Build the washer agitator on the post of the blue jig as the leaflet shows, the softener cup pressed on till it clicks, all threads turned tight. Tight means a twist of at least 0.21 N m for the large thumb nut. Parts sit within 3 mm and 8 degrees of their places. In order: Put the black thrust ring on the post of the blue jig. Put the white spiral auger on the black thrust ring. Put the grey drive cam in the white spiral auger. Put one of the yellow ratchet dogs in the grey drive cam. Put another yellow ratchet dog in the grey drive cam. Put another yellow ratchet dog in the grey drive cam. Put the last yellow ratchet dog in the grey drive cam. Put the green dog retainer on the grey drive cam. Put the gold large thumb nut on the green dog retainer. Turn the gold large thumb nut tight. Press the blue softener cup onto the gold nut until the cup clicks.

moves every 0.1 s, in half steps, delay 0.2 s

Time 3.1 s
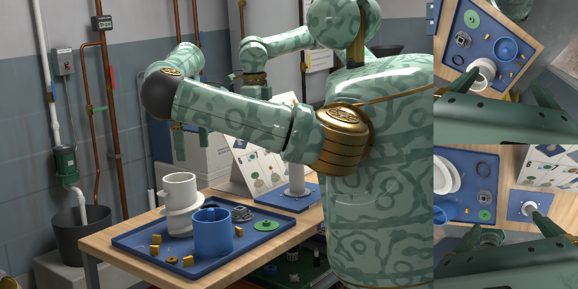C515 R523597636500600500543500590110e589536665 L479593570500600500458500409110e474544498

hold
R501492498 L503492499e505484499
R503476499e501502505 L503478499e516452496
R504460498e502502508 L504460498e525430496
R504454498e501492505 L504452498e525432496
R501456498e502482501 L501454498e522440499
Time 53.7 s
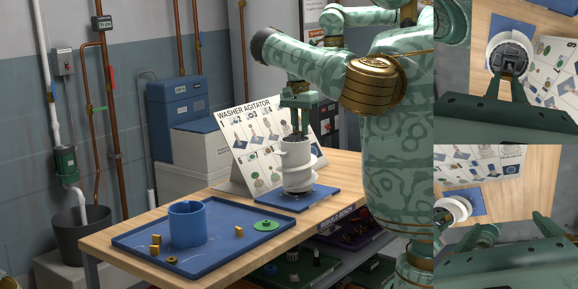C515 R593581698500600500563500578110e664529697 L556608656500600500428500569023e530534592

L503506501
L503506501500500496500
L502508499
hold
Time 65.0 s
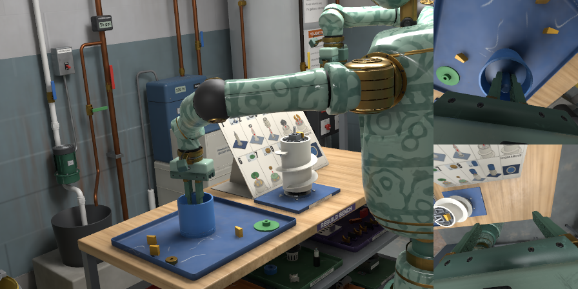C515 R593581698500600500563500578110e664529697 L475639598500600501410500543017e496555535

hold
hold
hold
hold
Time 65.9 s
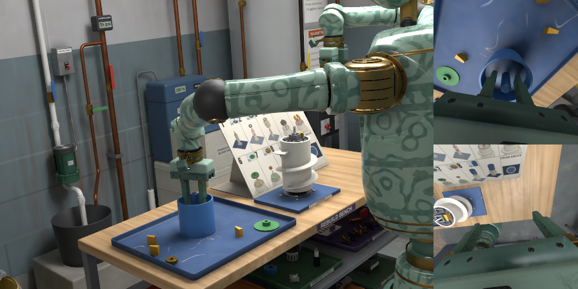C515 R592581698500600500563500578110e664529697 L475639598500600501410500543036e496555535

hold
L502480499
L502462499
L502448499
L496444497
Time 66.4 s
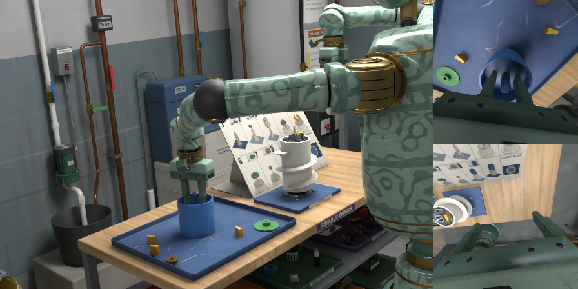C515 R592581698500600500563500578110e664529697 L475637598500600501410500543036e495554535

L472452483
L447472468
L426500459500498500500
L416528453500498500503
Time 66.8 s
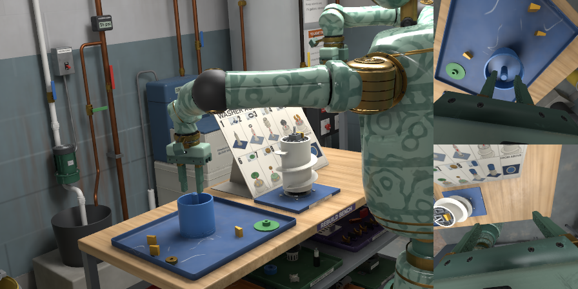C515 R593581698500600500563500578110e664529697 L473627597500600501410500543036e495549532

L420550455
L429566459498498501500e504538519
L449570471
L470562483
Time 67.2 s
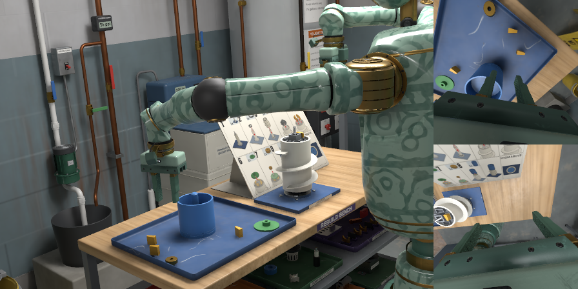C515 R592581698500600500563500578110e665529697 L456631587501600501409500542039e495555530

L486544492
L496526497
L500512500
L500504500
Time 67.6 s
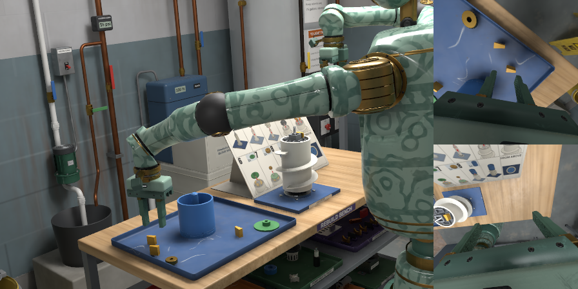C515 R592581698500600500563500578110e665529697 L448644582501600500409501542039e496563535

hold
hold
hold
L488512500501494502500
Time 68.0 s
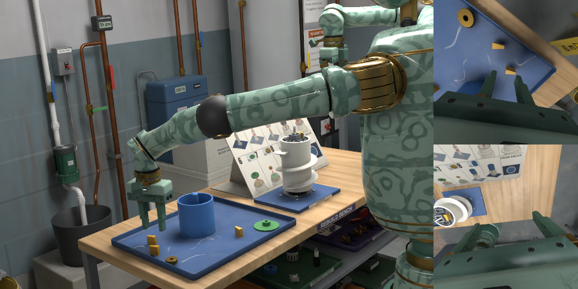C515 R592581698500600500563500578110e664529697 L448646582500600500409500542039e496564536

L478526501501490502500
L485530502
L496528500
L500518500501498502500
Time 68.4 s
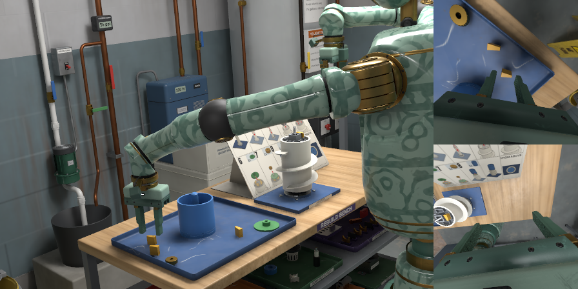C515 R592581698500600500563500578110e664529697 L445649582500600500407500538039e497567539

L501510502
L500504500
hold
hold
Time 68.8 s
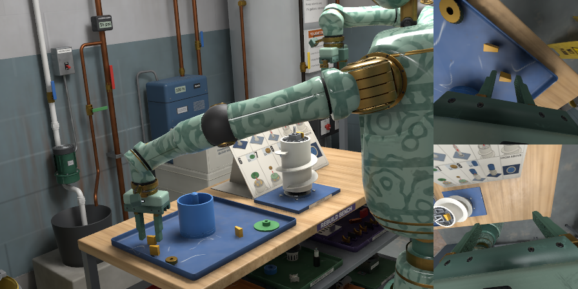C515 R593581698500600500563500578110e664529697 L445653583499600501407499537039e498570541

L500500500
L500500500500500500461
hold
hold
hold
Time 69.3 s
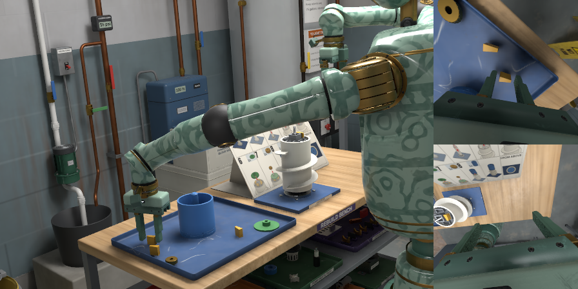C515 R593581698500600500563500578110e664529697 L445653583499600500407499537025e498570542

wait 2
L502482499
L502460499
L509438500500494500500
L522424502499486498500
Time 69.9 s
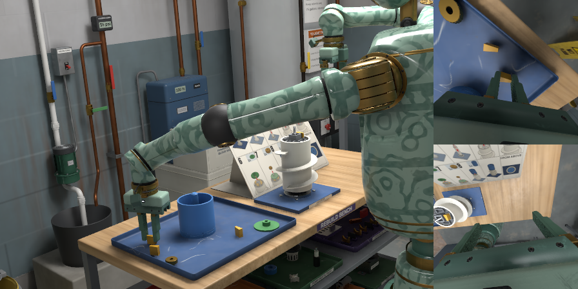C515 R592581698500600500563500578110e664529697 L445652583499600500407499537023e498569541

L541418504499480498500e489434456
L559418508500478500500e492430454
L573428512499478498500
L580434517501476497500
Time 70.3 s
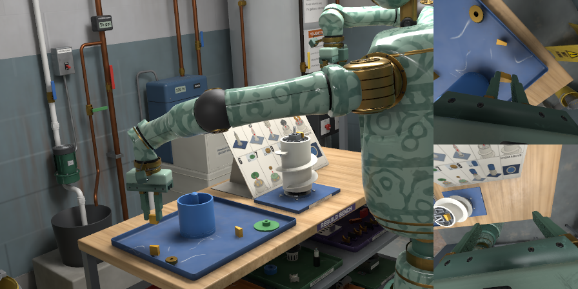C515 R592581698500600500563500578110e664529697 L450637583498600500404498528023e495558532

L585444521499476498500
L587448525498476497500
L589454528498476497500
L593456531499476498500
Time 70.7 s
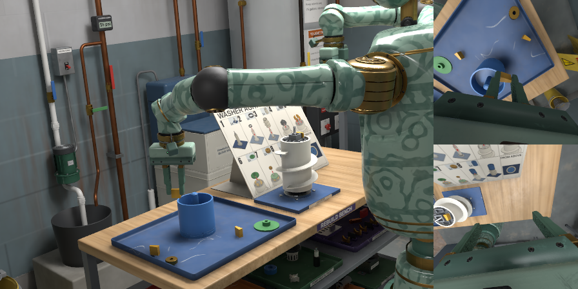C515 R593581698500600500563500578110e664529697 L467623587498600501401498511023e496546524

L593460535501476497500e506454522
L592464538501476497500e509456532
L591466541499476498500
L593468544500476500500
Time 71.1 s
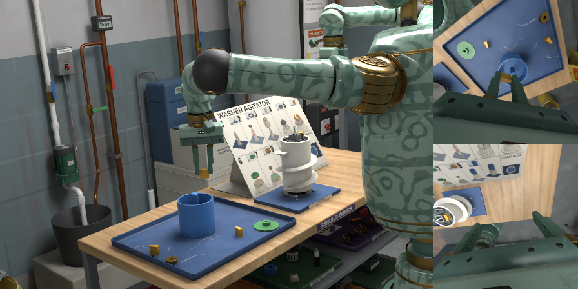C515 R593581698500600500563500578110e664529697 L486613595499600500400499492023e497537526

L593472547500476500500
L591472548501478497500
L588474551501478497500
L585478553502476499500
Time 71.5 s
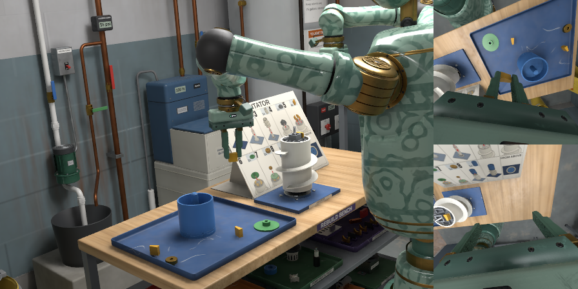C515 R593581698500600500563500578110e664529697 L505606605498600500403498474023e499528537

L586480555500476500500
L585482558499478498500
L582484560501478497500
L581486563502476499500
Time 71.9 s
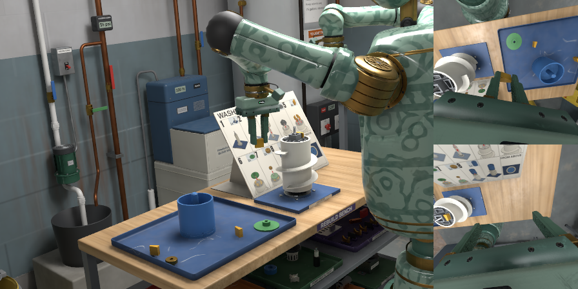C515 R592581698500600500563500578110e664529697 L524601617498600500410498457023e506521552

L578488566502476499500
L578492569502478499500
L575498573502478499500e569496574
L567506570503478501500e566506569
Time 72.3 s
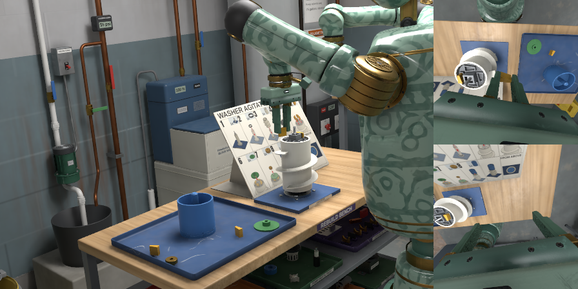C515 R593581698500600500563500578110e664529697 L541598631499600499419499442023e517516569

L545520548503484501500e536524548
L520530523502492499500e505534525
L504522507e495526512
Le496508500
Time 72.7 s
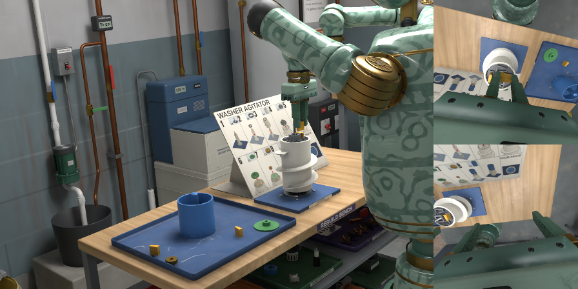C515 R593581698500600500563500578110e664529697 L555600645499600499429498430023e529518584

hold
hold
hold
hold
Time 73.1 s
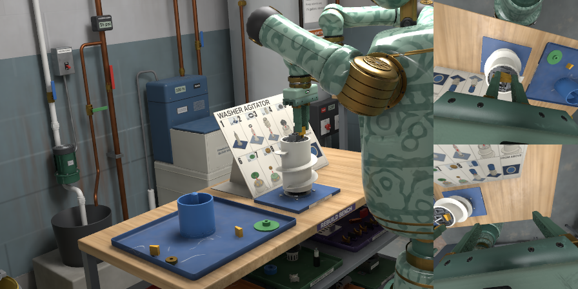C515 R593581698500600500563500578110e664529697 L556603646499600500429499429023e529522585

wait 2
L503510498500496500500
L503522498500492500500
L500522500
L497514502
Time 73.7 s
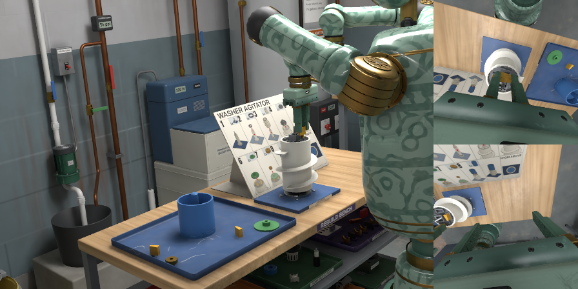C515 R593581698500600500563500578110e664529697 L556604646499600500430499428023e529522585

L498514501
L502516499
hold
L499502498
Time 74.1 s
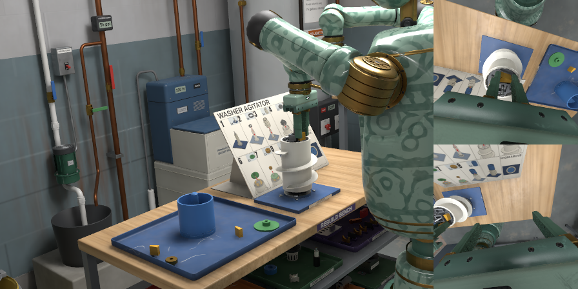C515 R593581698500600500563500578110e664529697 L555608647499600500432499427023e528524587

L499500498
hold
hold
hold
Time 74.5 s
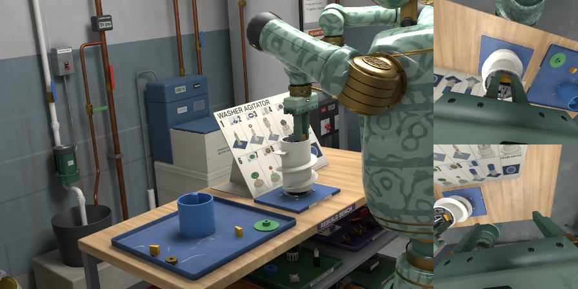C515 R593581698500600500563500578110e664529697 L555609646499600500432499427023e528525587

L502500499500500500510
hold
hold
hold
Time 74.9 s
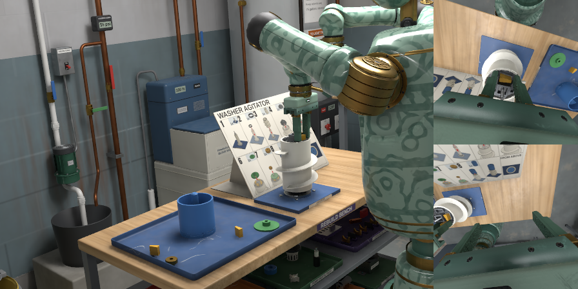C515 R593581698500600500563500578110e664529697 L556610646499600500432499427033e528525587

L499488498
L499470498
L491454491501504502500
L473444481501510502500
L450454464500516500500
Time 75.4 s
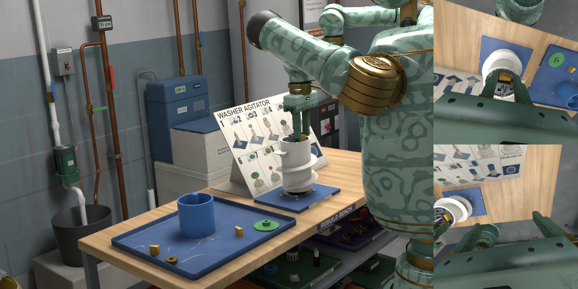C515 R593581698500600500563500578110e664529697 L555607646499600500432499427033e528523586

L427476447497522499500
L416498439497524499500
L413512439500524500500
L416518439500524500503
